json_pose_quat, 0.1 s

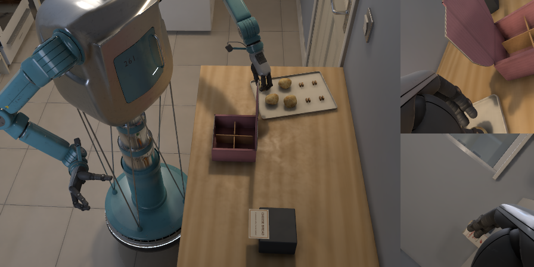R 223 -376 137, 98 12 15, 11 -99 8, 96, tips 15 -12 123, 21 106 124, 4 106 125. L 395 333 100, 3 1 -100, -91 42 -2, 16, tips 15 -31 125, 22 -62 125, 4 -62 125. Base. Camera 987 -801 1309, -41 51 -76, 82 57 -5
{"right": {"position": [0.223, -0.376, 0.137], "rotation": [0.018, -0.650, -0.065, -0.757], "gripper": 0.096, "thumb": [0.015, -0.012, 0.123], "index": [0.021, 0.106, 0.124], "middle": [0.004, 0.106, 0.125]}, "left": {"position": [0.395, 0.333, 0.100], "rotation": [0.015, -0.539, 0.842, -0.003], "gripper": 0.016, "thumb": [0.015, -0.031, 0.125], "index": [0.022, -0.062, 0.125], "middle": [0.004, -0.062, 0.125]}, "base": [0.000, 0.000, 0.000]}

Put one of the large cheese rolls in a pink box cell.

{"left": {"position": [0.428, 0.359, 0.082], "rotation": [0.006, -0.589, 0.808, 0.001], "thumb": [0.016, -0.031, 0.124]}}
